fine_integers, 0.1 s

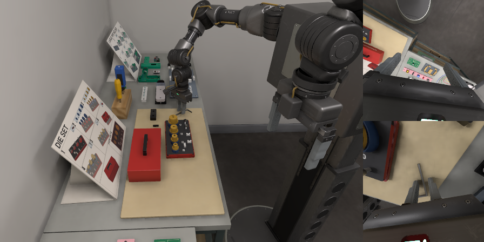R 352 -505 28, 0 0 -100, 39 -92 0, 25. L 371 229 422, 0 0 -100, 0 100 0, 110. Base. Camera 713 523 755, -27 -76 -59, -95 32 2
35226,-50527,2782,-30783,-6233,28,2470,37111,22949,42160,-20,31415,4,11000,0,0,0

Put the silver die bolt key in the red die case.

35246,-50521,2262,-30763,-6234,-82,0,37073,22962,42168,-24,31413,-3,11000,27,-1,0
